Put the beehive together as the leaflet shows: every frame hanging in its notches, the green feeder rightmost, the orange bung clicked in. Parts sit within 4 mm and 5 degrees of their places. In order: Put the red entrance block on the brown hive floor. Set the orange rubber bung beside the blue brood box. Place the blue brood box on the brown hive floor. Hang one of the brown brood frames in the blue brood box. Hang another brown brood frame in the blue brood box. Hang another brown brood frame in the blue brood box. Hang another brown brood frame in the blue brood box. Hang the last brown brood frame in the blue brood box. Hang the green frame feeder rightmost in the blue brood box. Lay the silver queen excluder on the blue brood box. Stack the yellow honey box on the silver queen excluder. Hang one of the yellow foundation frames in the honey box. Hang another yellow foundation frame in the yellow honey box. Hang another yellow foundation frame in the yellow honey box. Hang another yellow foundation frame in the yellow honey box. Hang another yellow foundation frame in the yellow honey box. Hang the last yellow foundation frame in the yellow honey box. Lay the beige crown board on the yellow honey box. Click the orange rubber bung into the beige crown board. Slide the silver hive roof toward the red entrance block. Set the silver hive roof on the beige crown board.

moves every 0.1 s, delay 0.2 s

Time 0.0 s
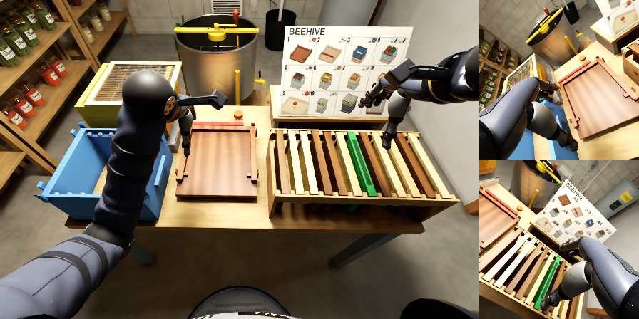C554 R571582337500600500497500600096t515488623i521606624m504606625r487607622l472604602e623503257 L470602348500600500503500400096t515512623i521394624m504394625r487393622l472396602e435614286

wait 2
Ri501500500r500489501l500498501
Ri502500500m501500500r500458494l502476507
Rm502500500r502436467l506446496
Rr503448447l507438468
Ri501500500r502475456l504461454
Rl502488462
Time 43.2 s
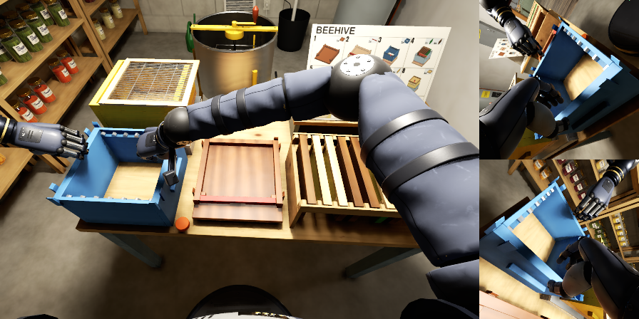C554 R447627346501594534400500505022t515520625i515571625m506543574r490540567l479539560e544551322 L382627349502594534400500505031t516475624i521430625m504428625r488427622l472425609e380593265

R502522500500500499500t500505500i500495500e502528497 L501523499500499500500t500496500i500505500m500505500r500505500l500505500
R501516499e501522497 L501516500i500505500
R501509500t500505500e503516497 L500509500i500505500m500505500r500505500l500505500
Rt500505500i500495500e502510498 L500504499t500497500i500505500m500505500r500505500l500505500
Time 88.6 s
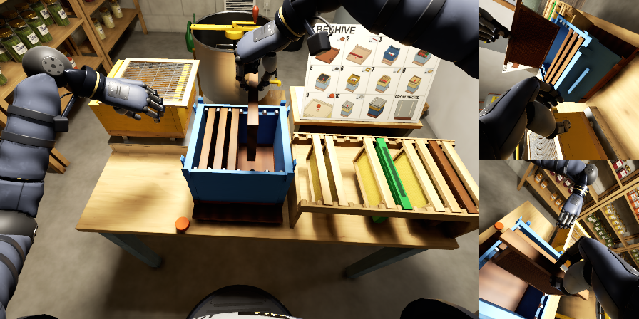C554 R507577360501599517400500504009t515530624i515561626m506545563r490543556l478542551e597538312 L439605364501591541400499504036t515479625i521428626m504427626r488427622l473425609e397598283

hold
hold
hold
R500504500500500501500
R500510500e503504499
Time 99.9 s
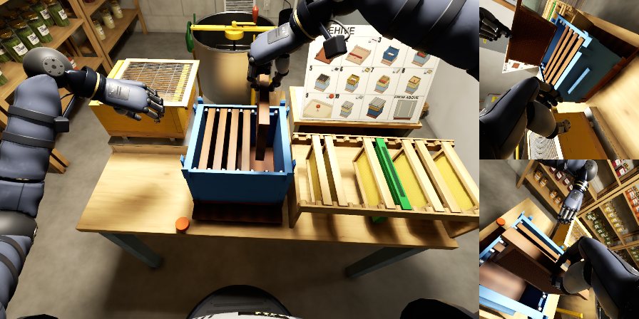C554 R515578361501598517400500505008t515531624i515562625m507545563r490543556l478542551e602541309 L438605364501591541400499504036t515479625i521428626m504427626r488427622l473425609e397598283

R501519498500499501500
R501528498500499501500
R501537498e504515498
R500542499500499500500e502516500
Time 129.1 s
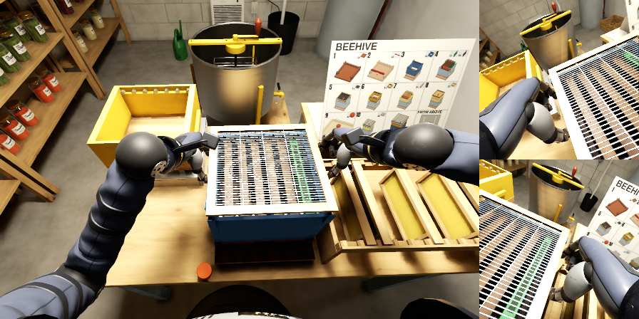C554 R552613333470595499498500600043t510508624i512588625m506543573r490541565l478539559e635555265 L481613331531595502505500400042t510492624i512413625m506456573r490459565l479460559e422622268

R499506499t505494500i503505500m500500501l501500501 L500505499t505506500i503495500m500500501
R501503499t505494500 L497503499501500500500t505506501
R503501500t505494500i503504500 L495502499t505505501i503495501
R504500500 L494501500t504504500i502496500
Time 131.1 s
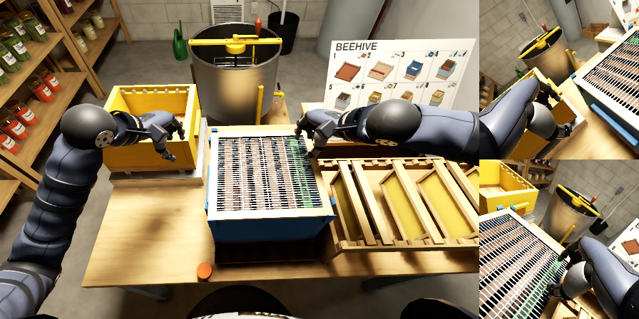C554 R538607344481598504468490594029t515516624i515577625m506543574r490541566l479539560e628555283 L459607343518598507471512405029t515484624i515423625m506456574r490459566l479461560e402612269

R451500526510478491500t500504500m500500501l500500501 L454500529511524510500t500498499i500505499e481481502
R451500526510478491500t500505499i500495499m500499500l501500500 L455500529511524511500t501489498i501513498m500500498r500500498l500499498e486482507
R451500527511479491500t501512498i501487498m500500497r500500498l501501498 L455500529511524512500t500498500i500503500m500500501r500501500l500499500e489482510
R451500526511479491500t500502500i500498500m500500499r500499500l501500500 L454500529511524512500t500501501i500497501m500500501r500500501e493482514
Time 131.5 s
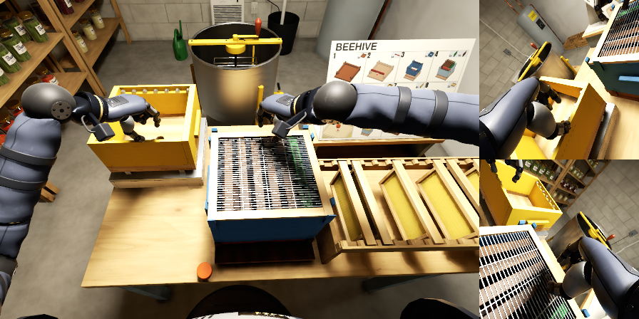C554 R516607356492599515437484576025t515519625i515573625m506544574r490541566l478539560e611554303 L439607357506598518437518425023t515480624i515427625m506456574r490459566l479461560e390603269

R451500526510479491500t501507499i501494499m500500499r500500499l500500499 L454501529511524511500l501500501
R452501526510478491500t499495501i499507501m500500502r500500502l500500501 L454503529511524511500
R452502526510478492500 L455505528511524512500
R453505527510479492500 L459507526510522511500
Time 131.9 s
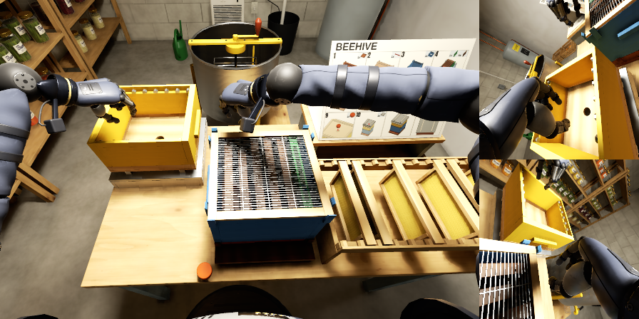C554 R495607368499596528414485549015t516525624i516567625m506543573r490540565l479539559e591551316 L419607370499595532412515455020t515478624i515429626m506456574r490460566l479460560e387595275

R454506527510479492500 L465508522508519509500
R458507524510481492500 L474508516506514507500
R465506520509484493500 L484507510504509505500
R476505514506488495500 L492504504502504503500
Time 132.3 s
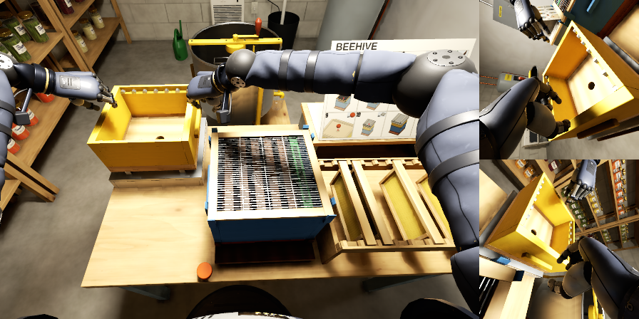C554 R474609380500591541402492517021t515522624i515572625m506544574r490541566l479539560e568550322 L401610382499589546401505488021t515478625i515428626m506456574r490459566l479461560e389586286

R485503509504492498500 L498500501501501502500
R493501505
hold
R501500500500500500500
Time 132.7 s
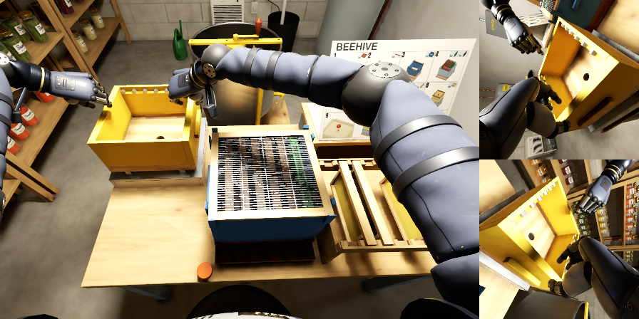C554 R462610387498587549400500497021t515521624i515572625m506544574r490541566l479539560e552555323 L396611385499587549400501497021t515478625i515428626m506456574r490459566l479461560e391583290

hold
hold
R500507499 L500506499
R500514499e497504500 L500513499
R500521499 L501520499
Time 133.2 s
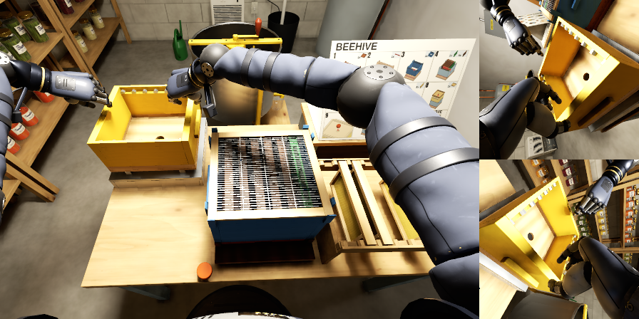C554 R461611387498587550400500497021t515521624i515572625m506544574r490541566l479539560e551555323 L396611385498587549400500497021t515478625i515428626m506456574r490459566l479461560e391583290

R500523499t500505500i500496500 L501523499t500494500i500505500
R501521499 L501519499501500500500t500493500i500506500
R501513499t500505500i500495500 L500512499i500506500
R501506499t500504500i500495500 L500506499t500494500i500506500
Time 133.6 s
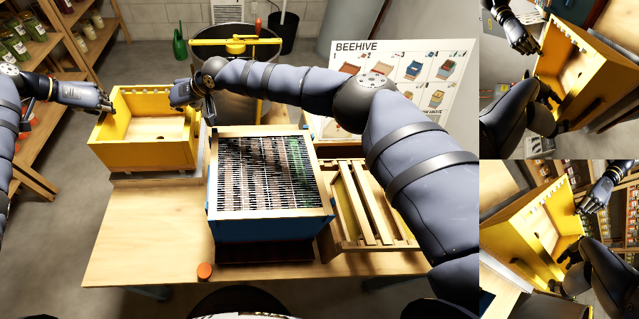C554 R461619387498587550400500497021t515522624i515571625m506544574r490541566l479539560e550559322 L396619384498587549400500497020t515477625i515429626m506456574r490459566l479461560e392586289

Rt500504500i500495500 Lt500495500i500506500
R500500500t500504500i500495500 Lt500495500i500507500
Rt500504500i500495500 L500500500t500495499i500501499
Rt500504500i500495500 Lt500493498i501509497r500500499
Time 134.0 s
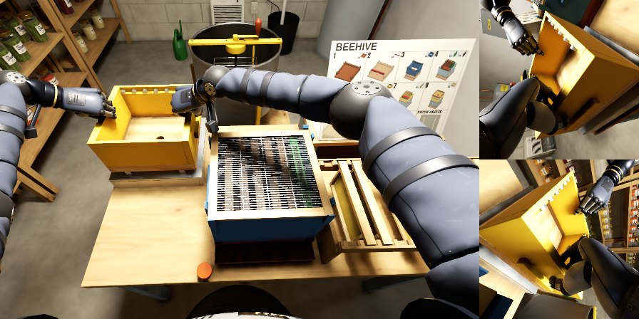C554 R462623386498587550400500497011t515528624i515565625m506544574r490541566l479539560e550561322 L396623384499586550400500497008t515469625i515436626m506456574r490459566l479461560e392587288

Rt500501500i500498500 Lt501481493i503521492m500500497r500500497l500500498
Rt501512496i502487496m500500499r500500498l500500499 Lt503471487i506532486
Rt503525490i505476489m500500497r500500497l500500497 L500500500t504468485i507535483m500500497r500500497l500500497
Rt504532485i506469484 Lm500500497r500500497
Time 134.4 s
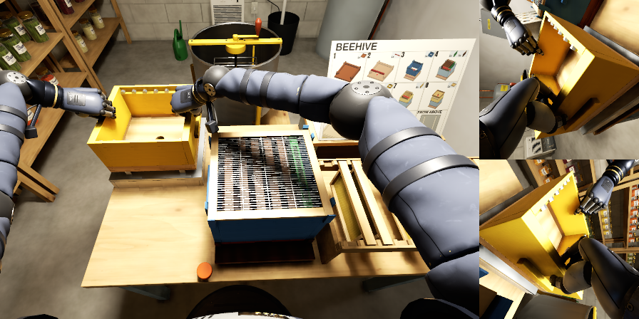C554 R461623386498587550400499497008t515530625i515562626m506544574r490541566l479539560e550561322 L397623384499586550400500497005t515467624i515437626m506456573r490459565l479460559e392587288

R500501499500500499500t503531486i503469484m500500497r500500497l501500497 Li507533484m500500497l501500498
Rt502532486i497468484m500500497r500500497l501501498 Lm500500497r500500497l501499498
Rt505532486i503469484m500500497l501501498 Lm500500497r500500497l501499498
Rt507532486i505469485m500500497r500500497l500500498
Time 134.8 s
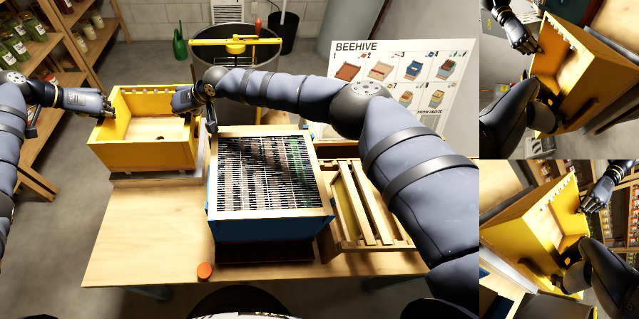C554 R461623386499587550400500497005t514532624i517561625m506544571r490541563l479539556e550561322 L396623384499586550400500497004t515466624i515438625m507456569r490460561l479460556e392587288

R500497501 L500498500m500500497r500499497l500500498
R500495501t508532486m500500497r499500497l500500498 L500496500
R500488501 L500490500m500500497l500500498
R500480500 L500481499
R501469498m500500497r500501498l500501498 L500468498m500499498r499499499l500499498
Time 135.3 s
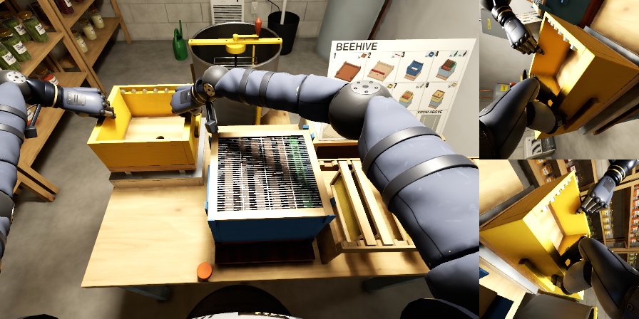C554 R462623386499587550400501497005t513532624i516561625m506544567r490540559l479540554e550561322 L397623384499587550400500497004t516466624i515438625m507456566r491459558l479460553e392587288

R501459497e505477503 L500458497
R500451499 L500451498
R499449498t509532486m500501499r500501499l500501499 L499449498m500500499r500499499l500499500
R501449497e504472500 L500449498
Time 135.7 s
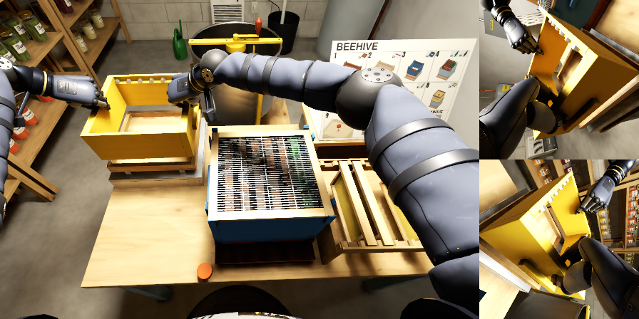C554 R461611386499587550400500497005t513532624i516561625m506544564r490541557l478541551e552554322 L396611384499587550400500497005t516466624i515438625m507455563r490458557l479459551e390583288

R504452495e507472499 L504452495
R513459490e518473498 L513459489
R522467483 L522467483
R532477478 L531477478
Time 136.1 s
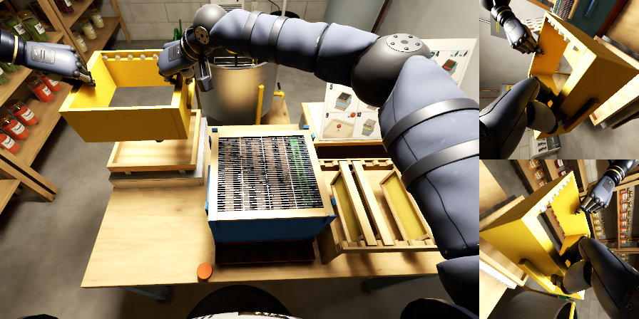C554 R462590386499587550400501497005t514532624i516561625m506545562r490542556l478542551e554543322 L397591383498587550400500497005t516466624i515438625m507455563r490457556l478458551e389575291

R538487475 L538486475
R542494474 L542494473
R544498473e550494487 L543498473
R544499473e548494484 L544499473
